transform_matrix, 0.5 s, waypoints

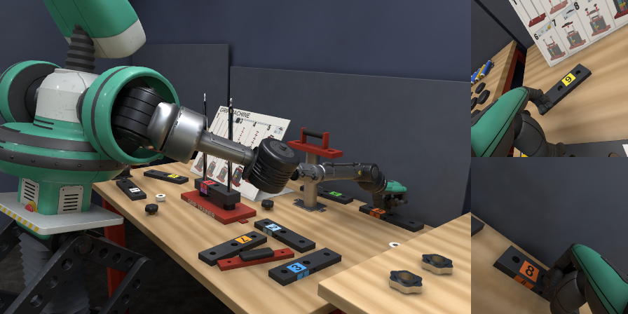R 744 -513 30, 30 -10 -95, 92 -24 32, 0, tips 21 44 80, 18 48 125, 6 44 74, -10 40 66, -22 39 60. L 462 323 75, 0 0 -100, -100 -1 0, 64, tips 15 -7 124, 24 -86 125, 6 -87 125, -10 -40 66, -21 -39 59. Base. Camera -421 -856 483, 75 61 -25, 63 -78 2
right matrix: 0.262 0.917 0.301 0.744 0.965 -0.242 -0.102 -0.513 -0.020 0.317 -0.948 0.030; gripper: 0.000; thumb: 0.021 0.044 0.080; index: 0.018 0.048 0.125; middle: 0.006 0.044 0.074; ring: -0.010 0.040 0.066; little: -0.022 0.039 0.060
left matrix: 0.008 -1.000 -0.001 0.462 -1.000 -0.008 0.001 0.323 -0.001 0.001 -1.000 0.075; gripper: 0.064; thumb: 0.015 -0.007 0.124; index: 0.024 -0.086 0.125; middle: 0.006 -0.087 0.125; ring: -0.010 -0.040 0.066; little: -0.021 -0.039 0.059
base: 0.000 0.000 0.000

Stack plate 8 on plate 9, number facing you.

right matrix: 0.263 0.916 0.304 0.736 0.964 -0.244 -0.102 -0.520 -0.019 0.320 -0.947 0.017; thumb: 0.022 0.045 0.081; index: 0.017 0.048 0.124; middle: 0.006 0.043 0.074; ring: -0.010 0.040 0.067; little: -0.022 0.038 0.060
left matrix: 0.007 -1.000 -0.001 0.462 -1.000 -0.007 0.001 0.323 -0.001 0.001 -1.000 0.075
